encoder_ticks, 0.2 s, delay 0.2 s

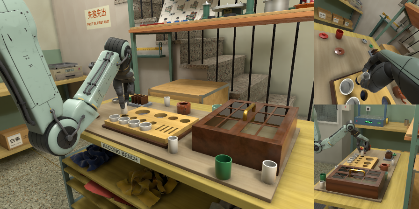R joints 1 5 127 19 -99 -23, 531 74 99, 0 1 -100, 86 51 1, 22, tips 20 34 149, 31 76 150, 8 76 150, -13 49 69. Torso joints 615. Base. Camera -151 -499 351, 82 49 -29, 50 -87 -5
2059,2108,3492,2262,926,1787,22,20,34,149,31,76,150,8,76,150,-13,49,69,615,0,0,2048

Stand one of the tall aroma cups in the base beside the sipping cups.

2060,2104,3489,2260,931,1784,7,20,44,146,30,70,148,8,71,148,-13,52,68,615,0,0,2048
